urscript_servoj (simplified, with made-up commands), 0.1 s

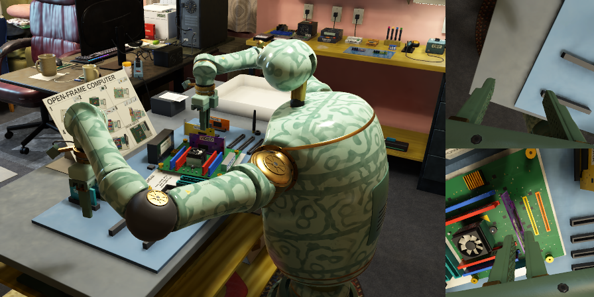R joints 129 41 -105 103 -105 105 -157, 507 -193 961, 1 0 -100, 5 -100 0, 13. L joints 134 76 -99 106 -128 135 -10, 442 421 1003, 0 0 -100, 17 -99 0, 63. Torso joints 197. Base. Camera -240 1085 1595, 42 -80 -44, -88 -47 2
right: servoj([2.2432, 0.7190, -1.8368, 1.7965, -1.8410, 1.8332, -2.7421])
right: rq_move(225)
left: servoj([2.3307, 1.3265, -1.7346, 1.8461, -2.2383, 2.3552, -0.1725])
left: rq_move(108)
set_torso([0.197])
set_base([0.000, 0.000, 0.0000])

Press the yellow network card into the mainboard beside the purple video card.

right: servoj([2.2416, 0.7287, -1.8306, 1.7465, -1.8596, 1.8665, -2.5097])
set_base([0.000, 0.000, 0.0004])
